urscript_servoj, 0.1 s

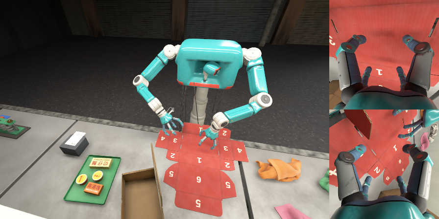R joints 29 45 -41 98 78 -54 18, 460 -156 911, 21 66 -72, 92 13 38, 100, tips 0 -57 123, 57 0 123, 0 57 123, -57 0 123. L joints 49 22 -63 77 61 -72 13, 447 57 833, -1 -23 -97, -71 69 -16, 100, tips 0 57 123, 56 0 123, 0 -56 123, -56 0 123. Torso joints 553. Base. Camera 1132 -63 1619, -76 -18 -62, -23 97 -1
servoj([0.5029, 0.7812, -0.7137, 1.7139, 1.3620, -0.9364, 0.3141]) # right
rq_move(53) # right
set_thumb([0.000, -0.057, 0.123]) # right
set_index([0.057, 0.000, 0.123]) # right
set_middle([0.000, 0.057, 0.123]) # right
set_ring([-0.057, 0.000, 0.123]) # right
servoj([0.8617, 0.3862, -1.1007, 1.3518, 1.0688, -1.2588, 0.2248]) # left
rq_move(53) # left
set_thumb([0.000, 0.057, 0.123]) # left
set_index([0.056, 0.000, 0.123]) # left
set_middle([0.000, -0.056, 0.123]) # left
set_ring([-0.056, 0.000, 0.123]) # left
set_torso([0.553])
set_base([0.000, 0.000, 0.0000])

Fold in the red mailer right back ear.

servoj([0.5398, 0.7565, -0.7273, 1.6257, 1.3842, -0.9160, 0.0944]) # right
rq_move(52) # right
set_thumb([0.000, -0.056, 0.123]) # right
set_index([0.058, 0.000, 0.123]) # right
set_ring([-0.056, 0.000, 0.123]) # right
servoj([0.7882, 0.4146, -1.0832, 1.4707, 1.0447, -1.1940, 0.2643]) # left
set_index([0.057, 0.000, 0.123]) # left
set_middle([0.000, -0.057, 0.123]) # left
set_ring([-0.057, 0.000, 0.123]) # left
set_base([0.000, 0.000, -0.0003])
